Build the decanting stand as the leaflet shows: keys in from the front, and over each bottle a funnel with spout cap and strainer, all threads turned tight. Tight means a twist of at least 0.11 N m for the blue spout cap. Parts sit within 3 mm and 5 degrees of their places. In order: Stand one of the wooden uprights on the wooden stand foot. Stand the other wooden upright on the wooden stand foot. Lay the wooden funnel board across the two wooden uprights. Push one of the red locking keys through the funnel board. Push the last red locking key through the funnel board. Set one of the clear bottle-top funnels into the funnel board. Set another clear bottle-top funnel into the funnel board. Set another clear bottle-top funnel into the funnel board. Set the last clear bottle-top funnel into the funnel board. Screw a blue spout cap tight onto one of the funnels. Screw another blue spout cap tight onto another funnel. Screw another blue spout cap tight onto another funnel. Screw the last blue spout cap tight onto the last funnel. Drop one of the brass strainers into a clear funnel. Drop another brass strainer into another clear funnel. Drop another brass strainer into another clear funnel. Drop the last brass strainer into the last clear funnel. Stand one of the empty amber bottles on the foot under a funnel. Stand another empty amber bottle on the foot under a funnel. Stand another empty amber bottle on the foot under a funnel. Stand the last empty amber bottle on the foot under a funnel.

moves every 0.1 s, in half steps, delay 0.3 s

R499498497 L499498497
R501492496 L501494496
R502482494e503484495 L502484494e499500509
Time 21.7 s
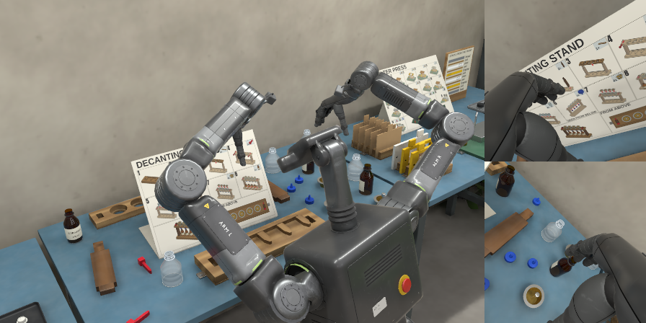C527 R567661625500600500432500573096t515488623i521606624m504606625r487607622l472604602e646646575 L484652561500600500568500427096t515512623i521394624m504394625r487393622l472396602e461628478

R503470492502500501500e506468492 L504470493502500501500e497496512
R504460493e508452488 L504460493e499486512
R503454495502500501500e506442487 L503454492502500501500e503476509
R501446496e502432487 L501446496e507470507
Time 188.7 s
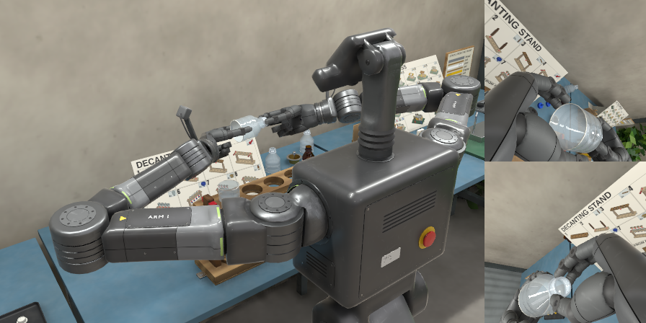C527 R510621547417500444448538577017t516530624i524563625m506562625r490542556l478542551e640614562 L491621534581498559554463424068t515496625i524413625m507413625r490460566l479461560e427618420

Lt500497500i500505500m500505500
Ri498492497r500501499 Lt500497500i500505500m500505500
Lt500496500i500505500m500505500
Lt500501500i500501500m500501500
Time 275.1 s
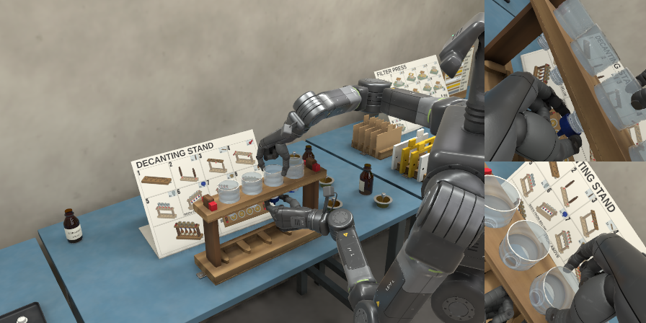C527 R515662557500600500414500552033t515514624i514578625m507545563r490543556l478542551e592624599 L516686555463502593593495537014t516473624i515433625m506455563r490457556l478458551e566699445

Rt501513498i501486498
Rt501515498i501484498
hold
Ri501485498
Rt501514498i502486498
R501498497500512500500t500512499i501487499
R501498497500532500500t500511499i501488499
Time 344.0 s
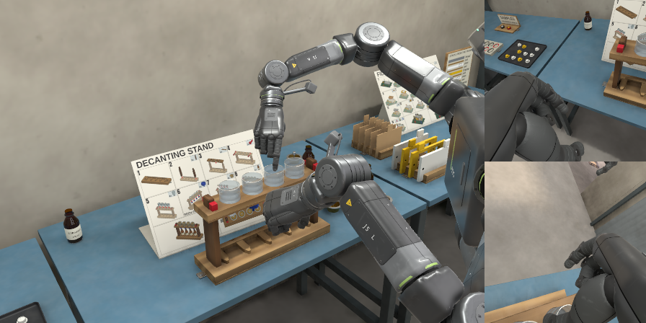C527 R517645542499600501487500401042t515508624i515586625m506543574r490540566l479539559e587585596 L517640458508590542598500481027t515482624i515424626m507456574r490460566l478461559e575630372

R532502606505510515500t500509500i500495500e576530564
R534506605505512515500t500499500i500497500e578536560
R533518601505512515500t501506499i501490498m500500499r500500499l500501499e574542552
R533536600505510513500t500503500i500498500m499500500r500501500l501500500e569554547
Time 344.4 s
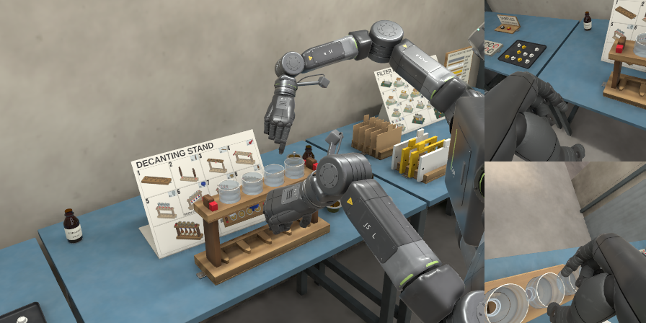C527 R522645563488599504480501402021t515521624i515570626m506543574r490540566l479539559e602588611 L517639458508590542598500481030t515484624i515422626m507456574r490460566l478461559e575630372

R529556590505508513500t501508499i501494499m500500499r500500499e561554539
R525570581504508511500t500501500i499504500m500500501r500500501l500500501
R523582571504508509500t500499500i499503500
R519584565504508509500e543554520
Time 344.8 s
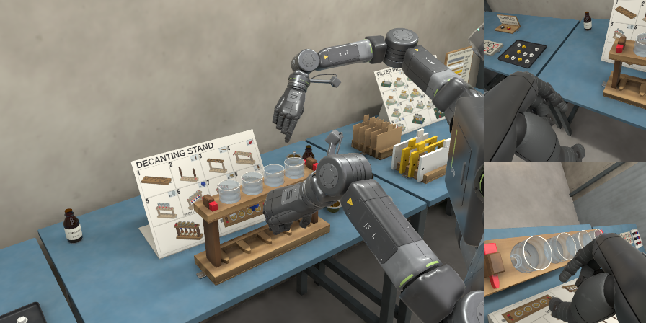C527 R528649584478597508472502404011t515527624i516562625m506543574r490540565l479539559e617597622 L517640458508590542598500481030t515484624i515422626m507456574r490460566l478461559e575630372

R519586565504506509500
R520586567502506510500
R520586567502508510500
R521586565504508511500
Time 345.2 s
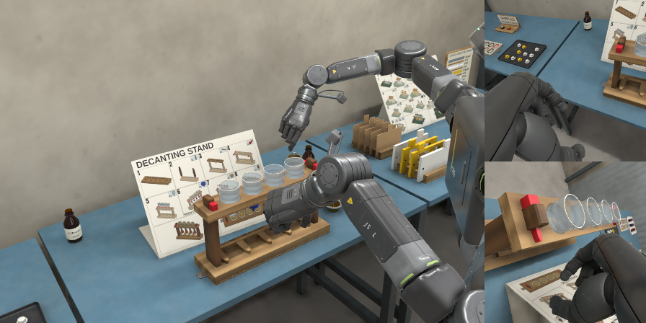C527 R533665600471595512466502406012t515528624i515566625m506543575r490540566l478539560e627607628 L517639458508590542598500481030t515484624i515422626m507456574r490460566l478461559e575630372

R521586565504506511500
R521586563504506509500
R519580562504506509500
R517576556504506509500
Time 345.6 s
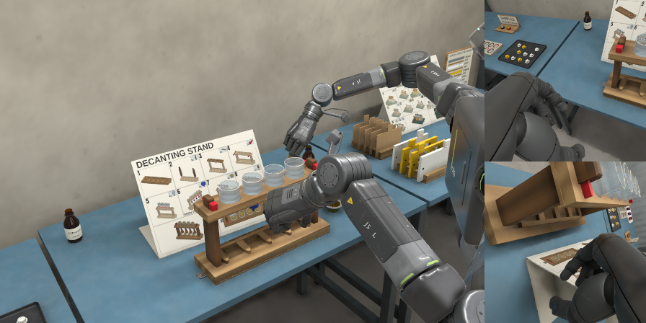C527 R536683614465592516461501408012t515527624i515566625m506543575r490540566l478539560e633616630 L517639458508590542598500481030t515484624i515422626m507456574r490460566l478461559e575630372

R513558544502506508500
R511542533
R505520515
R501506504502500502500
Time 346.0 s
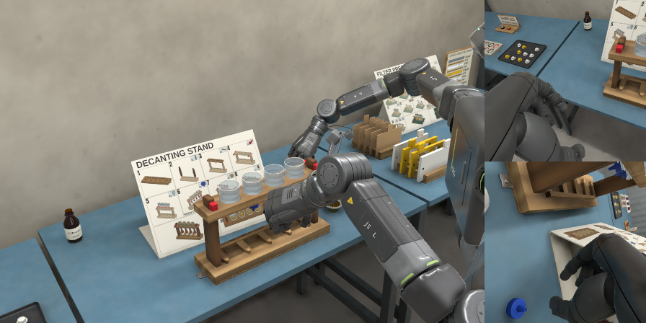C527 R540700627460589519458500409012t515527624i515566625m506543575r490540566l478539560e635622630 L517639458508590542598500481030t515484624i515422626m507456574r490460566l478461559e575630372

R500498498
hold
hold
hold
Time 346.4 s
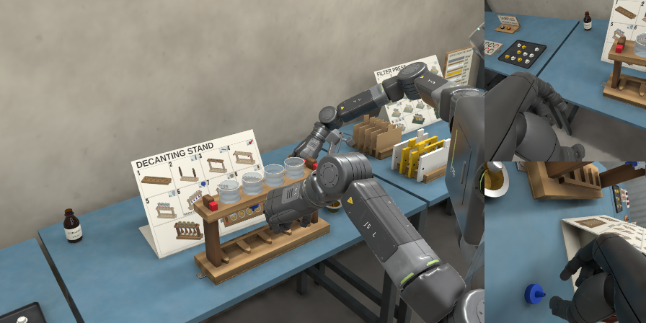C527 R541706632458588520456500410012t515527624i515566625m506543575r490540566l478539560e634625630 L517639458508590542598500481030t515484624i515422626m507456574r490460566l478461559e575630372

R499498496 L500498498
L499498496
hold
hold
L502500498
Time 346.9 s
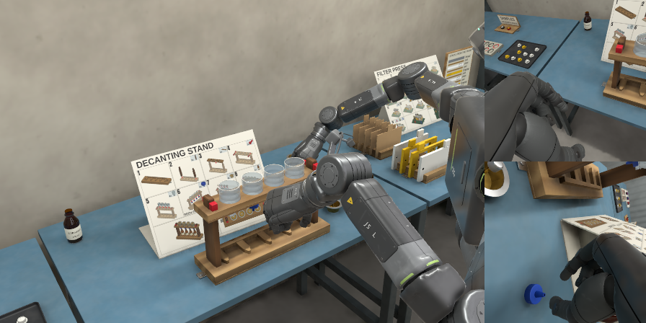C527 R541706631458588521456500410012t515527624i515566625m506543575r490540566l478539560e635625630 L517639458508590542598500481030t515484624i515422626m507456574r490460566l478461559e575630372

hold
R496506501
R489522504
R481536508
R478544511
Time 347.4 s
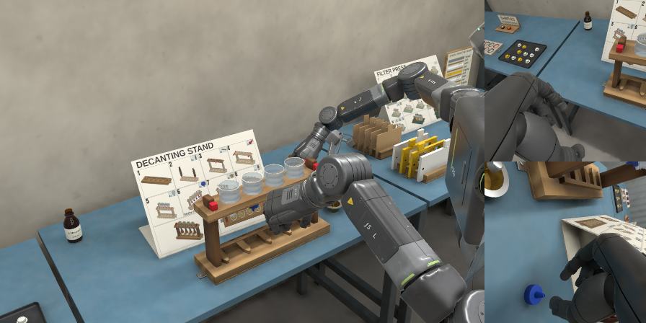C527 R541706631458588521456500410012t515527624i515566625m506543575r490540566l478539560e634625630 L517639458508590542598500481030t515484624i515422626m507456574r490460566l478461559e576630372

R477540509
R483534508
R489520504
R496510501500500500500
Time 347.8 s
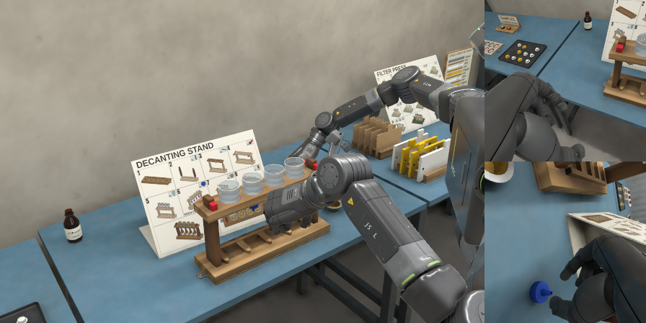C527 R538713633458588521456500410012t515527624i515566625m506543575r490540566l478539560e628628629 L517639458508590542598500481030t515484624i515422626m507456574r490460566l478461559e576630372

R500500500
hold
hold
Rt500505500i500496500
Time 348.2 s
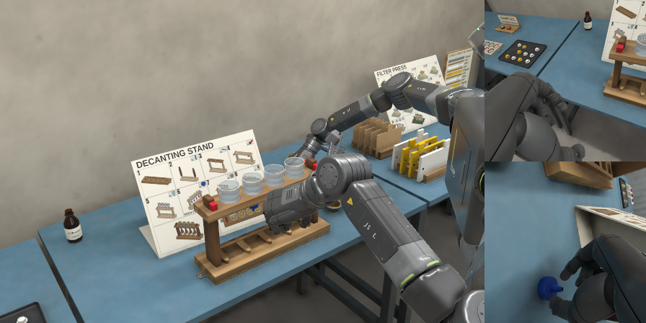C527 R535718634458588521456500410012t515527624i515566625m506543575r490540566l478539560e624632627 L517640458508590542598500481030t515484624i515422626m507456574r490460566l478461559e576630372

hold
Ri500496500
Rt500504500i501496500
Ri501496500
Rt500503500i501496500
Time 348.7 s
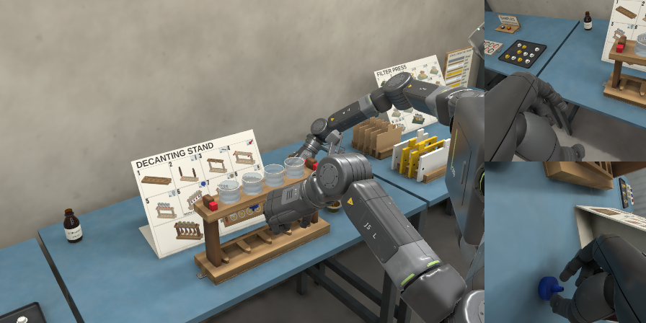C527 R535718634458588521456500410008t515531624i515563625m506543575r490540566l478539560e624632627 L517639458508590542598500481030t515484624i515422626m507456574r490460566l478461559e576630372

Rt500504500i500496500
Ri500496500
Rt500504500i500496500
Rt500501499i500498499
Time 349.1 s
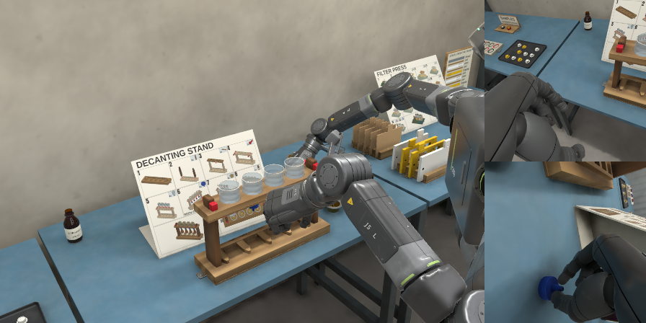C527 R535718634458588521456500410002t515534624i516559625m506543575r490540566l478539560e624632627 L517639458508590542598500481030t515484624i515422626m507456574r490460566l478461559e576630372

Rt501505498i501495498m500500498r500500498l501500499
Rt501510496i502491496m500500497r500500497l501500497
R502484498t501511496i502490496m500500497 L503496504506498499500
R502460498m500500497r500500497l501500497 L505494513517496494500
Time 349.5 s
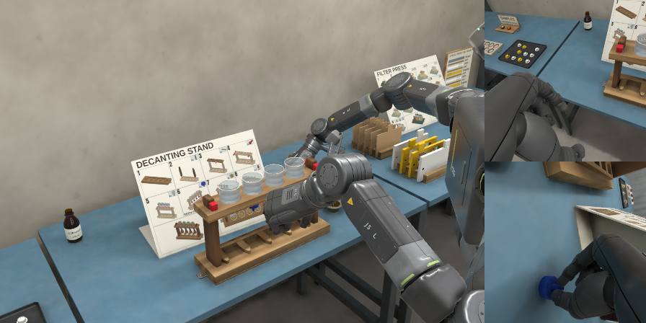C527 R535718634458588521456500410000t515536625i516556626m506543575r490540566l478539560e624632627 L517639458508590542598500481030t515484624i515422626m507456574r490460566l478461559e576630372

R500434490493504497500i501491497m500500497r500500497l501500497e512458508 L506492521527496490500
R499418474482508491500t501509497m500500497r500500497e509454506 L509492523530494488500
R496410458474510485500m500500497r500500497l500500498e509458504 L509492525530494488500
R496414452470510482500m500500497r500500497l500500498 L507492523530494488500
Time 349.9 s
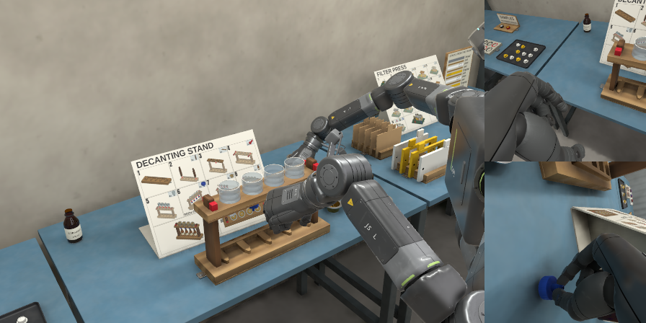C527 R535715634458588521456500410000t515538623i517555625m506544571r490540563l479539557e625630628 L518639460509588547598499482030t515484624i515422626m507456574r490460566l478461559e576630371

R495418448468512482500 L507496525530494488500
R494416448466512482500m500500497r500501498l500501498 L507494525531494490500
R495420448467512480500 L509494525529494490500
R495418446465512481500 L509492525530494488500
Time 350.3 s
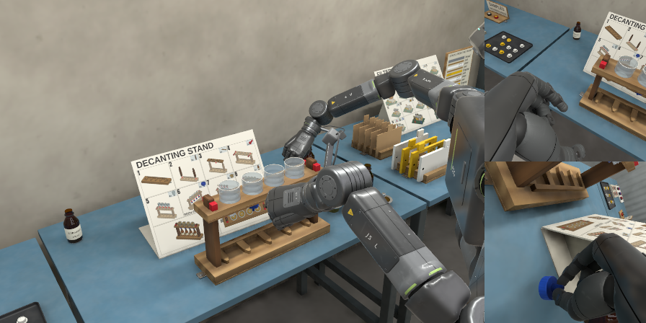C527 R535699626467594509450490414000t515538623i516556625m506544567r490540559l479539554e627622629 L519637466514575565599494485030t515484624i515422626m507456574r490460566l478461559e578632371

R497420445466512482500m500501498r499501499l500501499 L509492525530494488500
R495422448468512482500 L510494527531494490500
R496420450468512482500 L510496527529494490500
R495420448465512481500m500500499r500501499l500501499 L508494527530494488500
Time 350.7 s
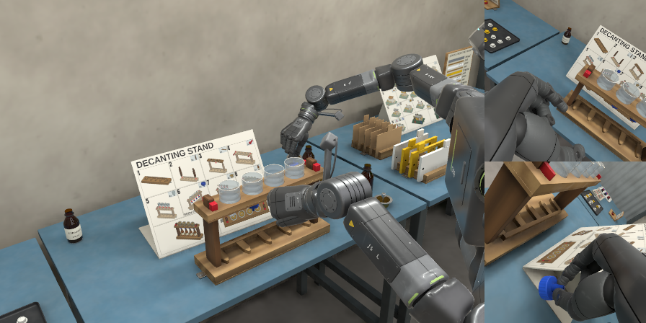C527 R534682615480597488441478423000t515538623i516556625m507544565r491541558l479540552e627617629 L521635472516558580599489488030t515484624i515422626m507456574r490460566l478461559e580634370

R497422447465512481500 L508494527530494488500
R495422448468512482500 L510494527529494490500
R497422447468512482500e504478497 L510494527529494490500
R497422447468514482500 L510494527531494490500
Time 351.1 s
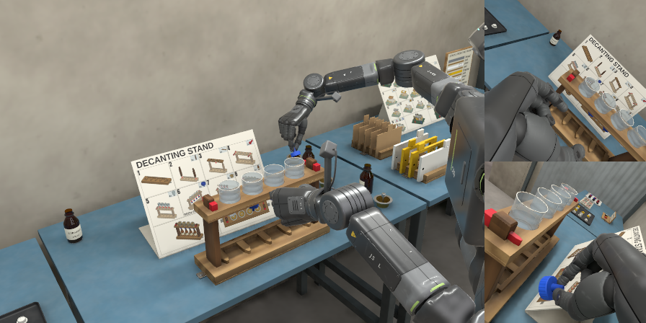C527 R534666604491594467431470434000t515538623i516556625m507545563r490541557l478541551e627613628 L522634478516539591598483490030t515484624i515422626m507456574r490460566l478461559e581637369

R497422447466514482500 L510496527530494488500
R497424447466512482500 L508496527528494488500
R497426447466512482500 L508494529528494488500
R497432447468512482500 L510494531531494490500
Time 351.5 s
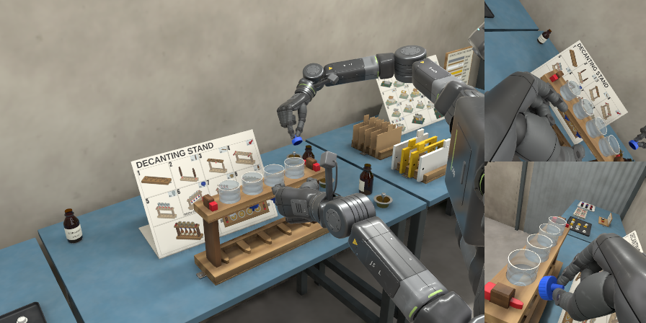C527 R533649592499584446421466449000t515538623i516556625m507545563r490542556l478542551e627609628 L524632484514518597597478490030t515484624i515422626m507456574r490460566l478461559e581641370

R498446449468512482500 L510496529531494490500
R499454445466512482500 L510496531530494488500
R499468445466512482500 L510494529530494488500
R499478445467512480500 L510494531530494488500e508586558
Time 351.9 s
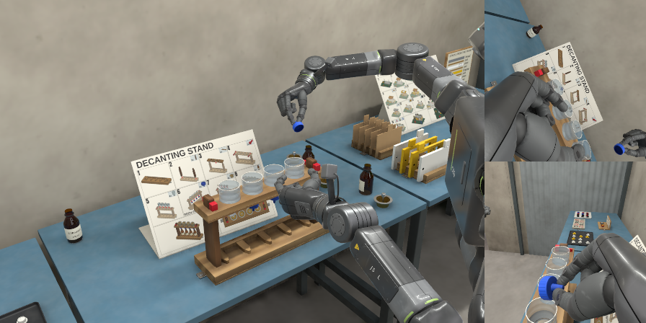C527 R533634581503570428413467464000t515538623i516556625m507545563r490542556l478542551e628608628 L525630490511496599596473488030t515484624i515422626m507456574r490460566l478461559e580650374

R499490447467512480500 L510494531529494490500
R499496447468512482500 L510494531529494490500
R499502445468514482500 L510494529530494488500
R499502445468514482500 L510494529528494488500
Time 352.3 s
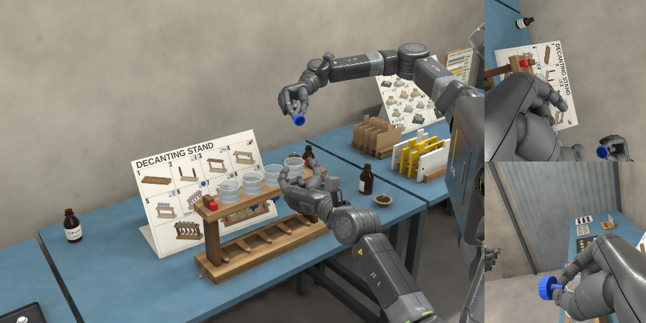C527 R532626569504550414406472479000t515538623i516556625m507545563r490542556l478542551e629608628 L527629496506474596593467486030t515484624i515422626m507456574r490460566l478461559e581667384

R501504443466512482500 L508496521521494492500
R501504445468512482500 L504498509511498496500
R501504443468512482500
R500502441468512484500 L499498496500500500500
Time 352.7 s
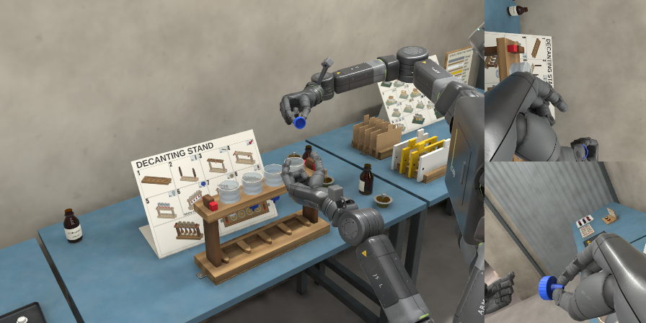C527 R532626557501528404402482494000t515538623i516556625m507545563r490542556l478542551e628611628 L529627502499455589591463483030t515484624i515422626m507456574r490460566l478461559e586684401

R498504441468512484500
R499502445468512482500
R500502451472512483500e484570493
R502502459477508486500
